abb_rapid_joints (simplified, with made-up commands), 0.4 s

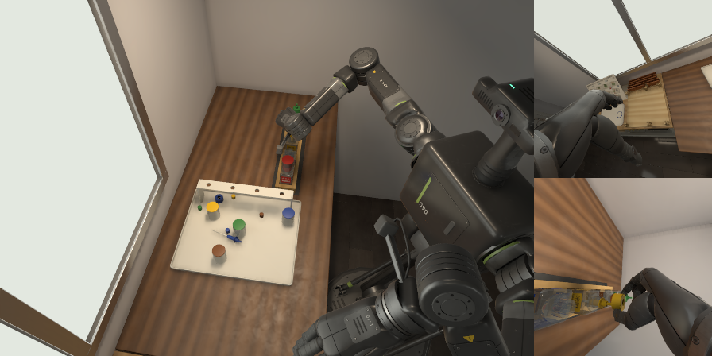R joints 47 94 -71 115 37 -99 77, 238 -613 166, -52 -35 -78, 50 -87 6, 15, tips 14 26 124, 15 67 125, 6 45 63, -10 43 56, -22 42 51. L joints 110 39 -55 87 74 -112 40, 478 234 561, 0 0 -100, -100 0 0, 96, tips 15 12 123, 21 -106 124, 4 -106 125, -13 -107 122, -28 -104 102. Torso joints 353. Base. Camera 618 339 1154, -17 -59 -79, -96 28 0
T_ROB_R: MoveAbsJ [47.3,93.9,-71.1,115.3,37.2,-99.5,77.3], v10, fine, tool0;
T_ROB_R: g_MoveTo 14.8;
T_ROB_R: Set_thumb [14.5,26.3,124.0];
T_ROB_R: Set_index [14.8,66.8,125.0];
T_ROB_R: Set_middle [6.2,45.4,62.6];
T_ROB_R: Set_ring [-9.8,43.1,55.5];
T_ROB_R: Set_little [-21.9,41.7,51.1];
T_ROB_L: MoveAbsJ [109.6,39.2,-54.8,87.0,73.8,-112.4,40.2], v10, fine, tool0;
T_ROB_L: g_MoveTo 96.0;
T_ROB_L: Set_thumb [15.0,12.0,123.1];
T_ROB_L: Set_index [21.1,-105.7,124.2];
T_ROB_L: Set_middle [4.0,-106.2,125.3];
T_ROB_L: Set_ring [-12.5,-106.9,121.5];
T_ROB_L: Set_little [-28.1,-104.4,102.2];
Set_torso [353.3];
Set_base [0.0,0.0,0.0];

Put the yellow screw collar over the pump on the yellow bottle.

T_ROB_R: MoveAbsJ [47.0,94.4,-71.5,115.8,37.5,-99.3,78.3], v20, fine, tool0;
T_ROB_R: g_MoveTo 0.6;
T_ROB_R: Set_thumb [15.5,42.3,120.0];
T_ROB_R: Set_index [17.2,51.2,120.7];
T_ROB_R: Set_middle [6.2,45.5,62.7];
T_ROB_R: Set_ring [-9.9,43.3,55.2];
T_ROB_R: Set_little [-21.5,41.7,51.1];
Set_base [-0.2,0.0,0.0];
